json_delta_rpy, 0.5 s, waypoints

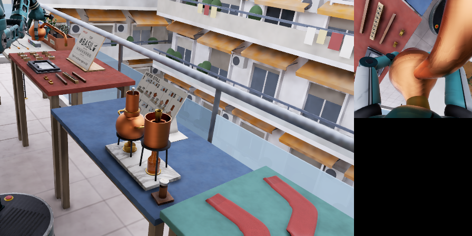R -68 575 401, -2 -3 -100, -59 -80 4, 63, tips 0 -40 151, 33 19 152, -35 20 152. Base. Camera 1010 -1154 822, -12 91 -41, 98 17 11

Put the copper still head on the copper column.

{"arm": {"position": {"x": 0.6, "y": -0.4, "z": 0.7}, "rotation": {"roll": -0.1, "pitch": -0.5, "yaw": 0.0}, "grip": 0.32, "thumb": {"thumb_x": 0.0, "thumb_y": 15.0, "thumb_z": -3.0}, "index": {"index_x": -38.0, "index_y": -10.0, "index_z": -17.0}, "middle": {"middle_x": 37.0, "middle_y": -11.5, "middle_z": -15.0}}, "base": {"forward": -0.1, "left": 0.0, "turn_left": -3.7}}
